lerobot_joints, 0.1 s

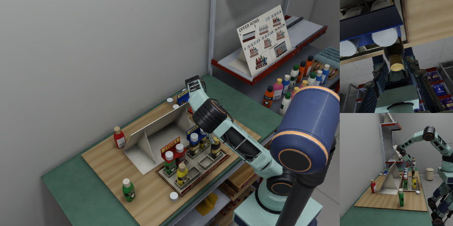R joints -35 48 -62 96 27 89 -36, 404 -55 162, -50 -1 -87, 2 -100 0, 43. Torso joints 374. Base. Camera -199 662 1239, 57 -43 -70, -65 -76 -6
{"j1.pos": -35.3, "j2.pos": 47.8, "j3.pos": -61.6, "j4.pos": 95.7, "j5.pos": 26.8, "j6.pos": 89.1, "j7.pos": -35.9, "grip.pos": 31, "t1.pos": 374.0, "forward.pos": 0.0, "left.pos": 0.0, "turn_left.pos": 0.0}

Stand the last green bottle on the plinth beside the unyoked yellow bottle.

{"j1.pos": -37.4, "j2.pos": 46.8, "j3.pos": -63.3, "j4.pos": 92.8, "j5.pos": 27.5, "j6.pos": 92.0, "j7.pos": -34.0, "grip.pos": 35, "t1.pos": 373.5, "forward.pos": -0.1, "left.pos": -0.1, "turn_left.pos": 0.0}
